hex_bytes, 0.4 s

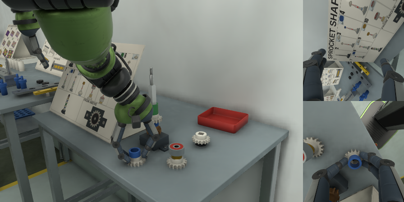R -52 327 572, -2 100 -2, -97 -2 -22, 27, tips 0 -21 145, 12 23 147, -12 24 147. L -322 87 880, 34 72 60, -35 69 -63, 126, tips 0 75 145, 12 -74 147, -12 -74 147. Base. Camera 350, -1 32 95, 100 4 0

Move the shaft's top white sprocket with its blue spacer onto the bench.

7FF7FE7F9800800800AD180073983380088C824800887826800800800800800800000800800800800800800800800800800800800
